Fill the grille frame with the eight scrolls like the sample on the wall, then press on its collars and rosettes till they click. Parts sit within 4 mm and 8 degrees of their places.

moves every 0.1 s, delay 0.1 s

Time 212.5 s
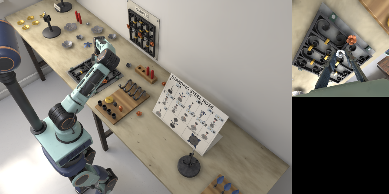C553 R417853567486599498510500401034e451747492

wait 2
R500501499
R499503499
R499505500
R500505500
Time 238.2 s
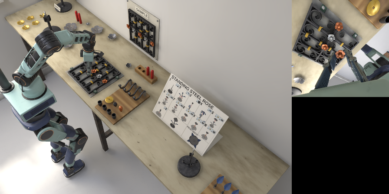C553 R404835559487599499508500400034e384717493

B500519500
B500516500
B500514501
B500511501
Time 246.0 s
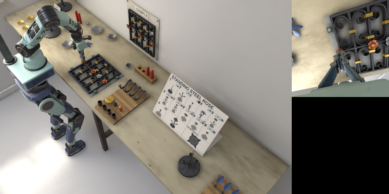C553 R385853602501600500567500426000e374719543

R501498503500500501510
R503484509500501500540
R507477525500502500540
R509479540499503501535e513504519
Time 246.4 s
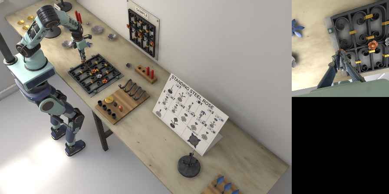C553 R385851604500600500567500426013e372718543

R512485554499503502500e524512531
R511490560498504502500e526516540
R507493561498505502500e524519545
R505495562499504501500e520520546
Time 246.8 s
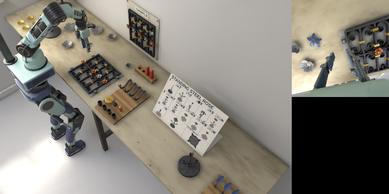C553 R390843628498600498562500422048e383725561

R503497561500504501500e516520547
R501499562500504501500e512522549
R499500562499504501500e508523551
R496501561499505501500e504525551
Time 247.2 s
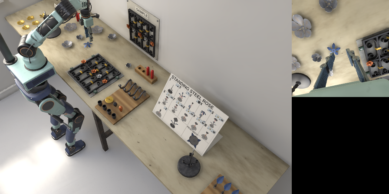C553 R391842652495600496558500418048e388732577

R494502561500505501500
R492504562500504501500
R490505562500504501500
R488507561500504501500e486534552
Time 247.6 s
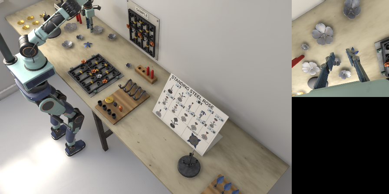C553 R388843682492599494552499414048e387747606

R485508560500504501500
R483511558500505501500
R483514553500504501500
R485517544501503501500
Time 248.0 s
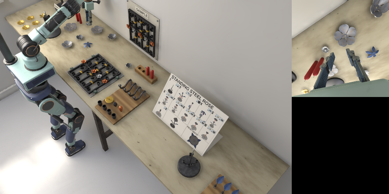C553 R381847708488599493546499411048e375764630

R490519529501502500500
R496517513
R500510504
R501503501
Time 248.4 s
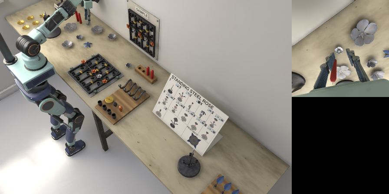C553 R377854718487599493544499410048e368774638

hold
hold
hold
hold
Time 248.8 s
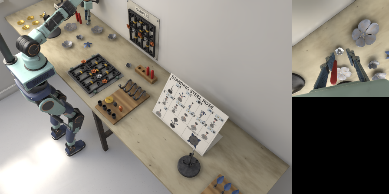C553 R377855718488599494544500410048e368773637

R499504501
R498509502501499500500
R498510502
R500509500
R500509500
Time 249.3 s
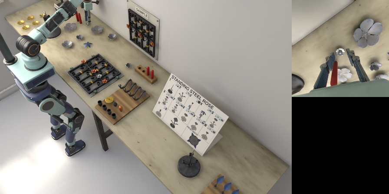C553 R377857719488599494545500411048e368774637

R500509500
R500506500
R500503500
R500502500
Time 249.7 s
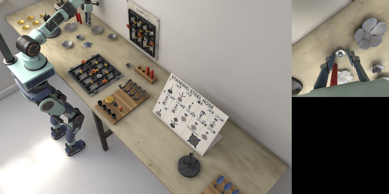C553 R377861719488599494545500411048e368776638

R500501500
R500500500500500500460
R500500500500500500460
R500500500500500500460
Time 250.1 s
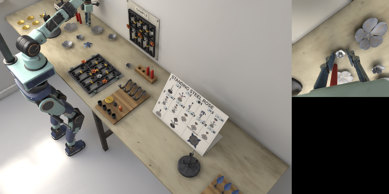C553 R377861719488599494545500410042e368776638

R500500500500500500463
hold
hold
hold
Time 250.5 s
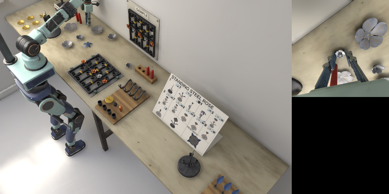C553 R377861719488599494545500410035e368776638

hold
R500490498
R501480493e510485490
R504473477500499500500
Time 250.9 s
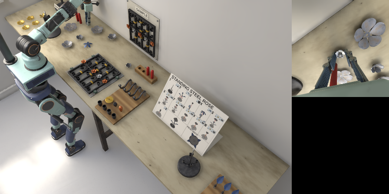C553 R377859718488599494545500411034e369775637

R507472460500497501500
R509475447500497501500
R508481442500497501500e530460449
R508487440499496501500e525466448
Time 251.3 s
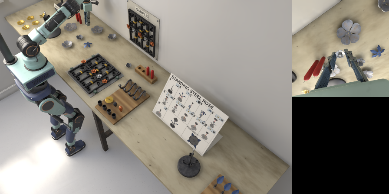C553 R380848700489599495548501412034e380758622

R509489439499496501500e519470450
R509491439499496501500
R510493439499496501500
R510495438499496501500e506477451
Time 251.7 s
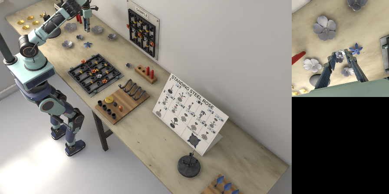C553 R383844674489599494553501415034e389743599

R510496438499496501500e503480451
R510497438499496501500e500482451
R509498439499497501500e496483452
R509499440499497500500e493485453
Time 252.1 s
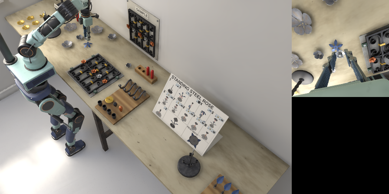C553 R388842644489599493558501418034e389731571

R510501439499496500500
R510502438499496501500
R510503439499496501500e487490456
R509505441499496500500e486493458
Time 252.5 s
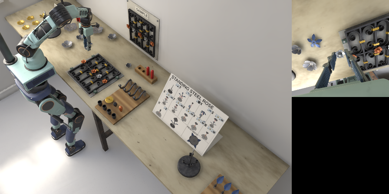C553 R392843621489599493562501421034e385727556

R509508440499496500500e484495460
R508512446499497500500e487499466
R507515456499498500500e492502474
R505517472499498500500e499505486
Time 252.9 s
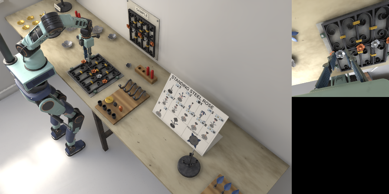C553 R395847596489599492566501425034e378725538

R502516486e504507496
R501510496
hold
R500500500
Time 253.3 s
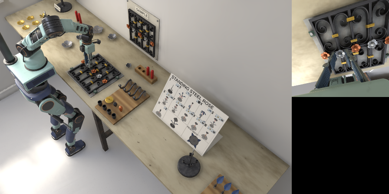C553 R396853591489599491567500426034e379727534

hold
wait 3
R500502501
R500505501
R501506501
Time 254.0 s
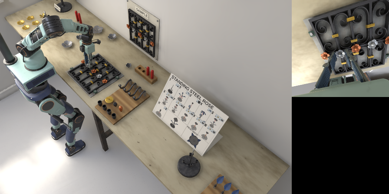C553 R396853591489599491567500426034e379727534

R500505500
R500505500
R500505500
hold
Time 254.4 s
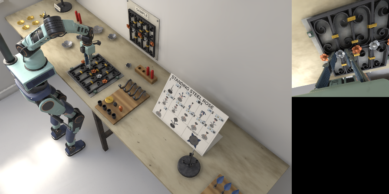C553 R396856591489599490567500426034e381729535

hold
hold
R500501500500500500510
hold
R500500500
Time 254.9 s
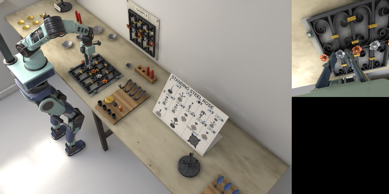C553 R396856591490599491567500426036e381729535

hold
R499495500503500497500
R498488499508500491500
R496487497509500490460
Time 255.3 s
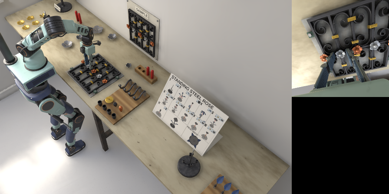C553 R396855591491599492567500426045e379727535

R497492498505500495460
R500499500501500499460
R501501501500500500464
hold
